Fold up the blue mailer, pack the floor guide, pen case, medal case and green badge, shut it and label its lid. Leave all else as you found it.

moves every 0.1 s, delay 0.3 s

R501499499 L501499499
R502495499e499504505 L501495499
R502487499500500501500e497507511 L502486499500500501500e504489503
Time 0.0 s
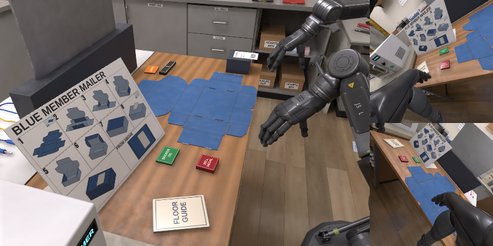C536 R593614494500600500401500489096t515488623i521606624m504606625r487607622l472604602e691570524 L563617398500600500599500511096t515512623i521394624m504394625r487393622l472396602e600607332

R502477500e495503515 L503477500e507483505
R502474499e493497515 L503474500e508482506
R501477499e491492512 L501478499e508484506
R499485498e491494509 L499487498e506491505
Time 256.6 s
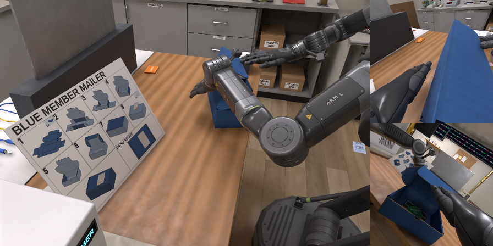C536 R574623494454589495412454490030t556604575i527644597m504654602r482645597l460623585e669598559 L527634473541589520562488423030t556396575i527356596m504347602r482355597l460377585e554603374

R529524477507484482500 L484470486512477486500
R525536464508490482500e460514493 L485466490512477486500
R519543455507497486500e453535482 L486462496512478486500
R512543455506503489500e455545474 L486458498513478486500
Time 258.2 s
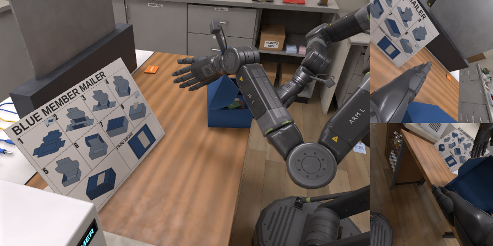C536 R586651465501600500405501470030t556604575i527644597m504653602r483644598l460623585e642606545 L513595466504521598585447508030t556396575i527356596m504347602r482355597l460377585e566609360

R474499486500511501500m500501499
R477499487500511501500
R479499489500510501500
R484499491500508500500
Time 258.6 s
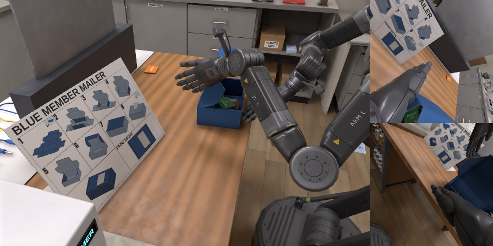C536 R576651459501600500401501486030t556604575i527644597m504653603r483644598l460623585e633610535 L514595466501519598583445509030t556396575i527356596m504347602r482355597l460377585e567611360

R492499496m500501499
R498499499
Rm500501498
Rm500500499
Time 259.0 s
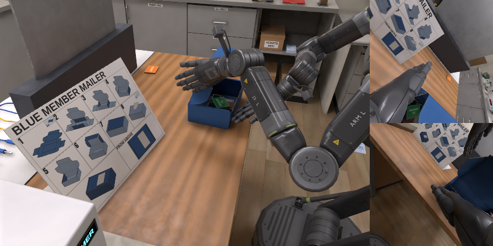C536 R567651454500600500400500500030t556604575i527644597m505653602r483645597l460623585e627612525 L514595465501519598583445509030t556396575i527356596m504347602r482355597l460377585e567611360

Rm499501498
Rm499500500
hold
R501499502m500499501
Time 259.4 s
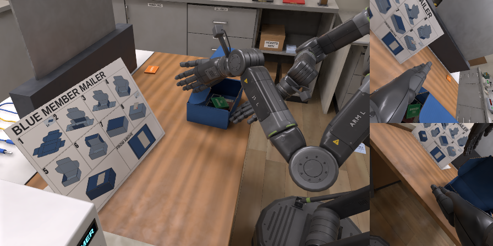C536 R566651454500600500400500501030t556604575i527644597m505653602r483645597l460623585e627612524 L514595466502519598583445509030t556396575i527356596m504347602r482355597l460377585e567611360

Rm500500501
Rm500501500
hold
Rm500498501
Rm500497502
